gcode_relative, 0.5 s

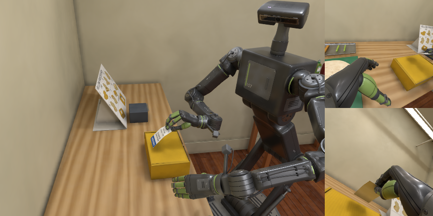R 516 -65 980, 85 -23 -47, 46 -12 88, 0, tips 15 40 124, 21 51 126, 4 51 125, -12 51 121, -28 49 109. L 564 217 932, -22 -67 -71, -95 31 0, 96, tips 15 12 123, 21 -106 124, 4 -107 125, -13 -107 122, -28 -104 102. Base. Camera 936 752 1565, -38 -80 -47, -91 42 2

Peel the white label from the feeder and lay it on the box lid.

T1 G91 G1 X-2.5 Y0.4 Z-23.5 A0.1 B0.8 C-0.1 S0.0
